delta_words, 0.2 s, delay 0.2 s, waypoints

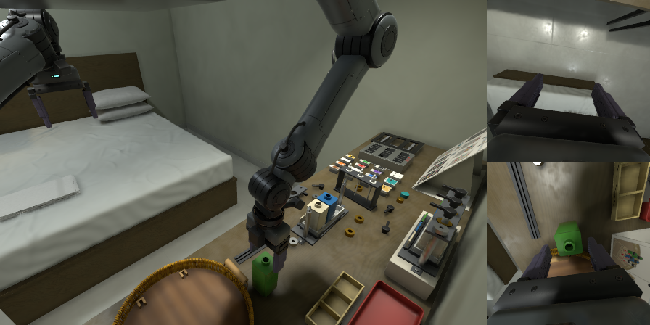R 50 497 382, 0 100 0, 66 0 -75, 70. L -461 206 595, 0 100 0, -77 0 -64, 94. Base. Camera 1423, -1 51 86, 100 1 0

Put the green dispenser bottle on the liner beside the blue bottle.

R down 19 near 1 tipaway 0 L right 0 B500500500
